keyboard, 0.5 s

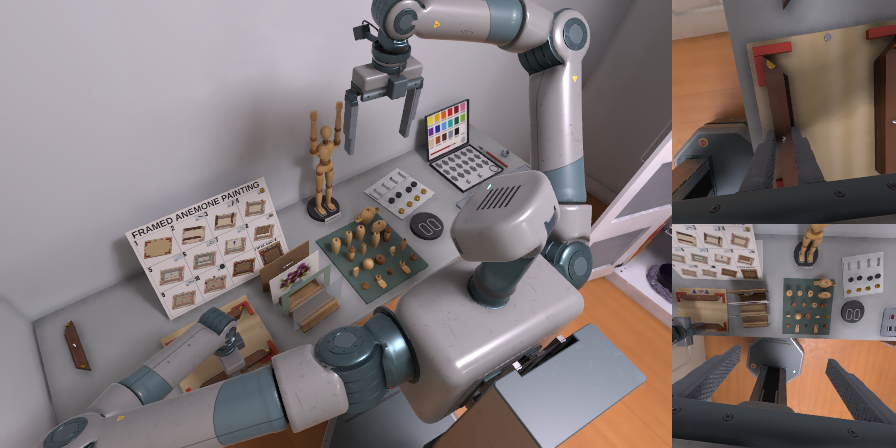R 115 532 697, 0 100 0, 88 0 47, 128. L -227 1100 404, -1 100 0, -57 0 82, 23. Base. Camera 1132, 4 76 65, 100 -5 0

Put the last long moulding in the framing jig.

L> z15
